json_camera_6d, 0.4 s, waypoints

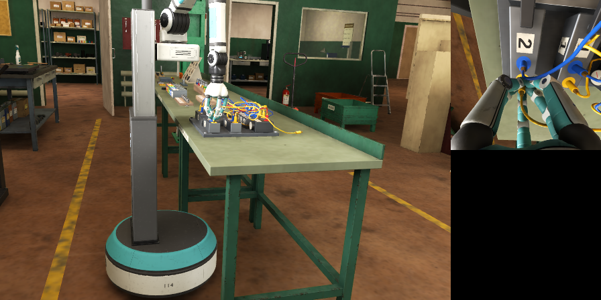R -43 -152 1714, -4 96 27, 82 18 -54, 7, tips 0 -12 147, 11 -3 145, 2 6 148, -14 7 149, -14 -12 147. Base. Camera 1259, 4 -96 -26
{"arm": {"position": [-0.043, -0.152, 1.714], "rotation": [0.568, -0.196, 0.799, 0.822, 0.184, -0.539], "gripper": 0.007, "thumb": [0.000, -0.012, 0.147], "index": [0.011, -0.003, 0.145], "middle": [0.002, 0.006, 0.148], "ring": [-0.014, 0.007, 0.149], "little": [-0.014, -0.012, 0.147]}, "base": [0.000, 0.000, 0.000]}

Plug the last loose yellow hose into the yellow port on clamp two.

{"arm": {"position": [-0.044, -0.147, 1.717], "rotation": [0.568, -0.198, 0.798, 0.822, 0.187, -0.538], "gripper": 0.000, "thumb": [0.000, -0.004, 0.142], "index": [0.009, -0.002, 0.144], "middle": [-0.003, -0.003, 0.143], "ring": [-0.008, -0.008, 0.140], "little": [-0.009, -0.002, 0.144]}, "base": [0.000, 0.000, 0.000]}
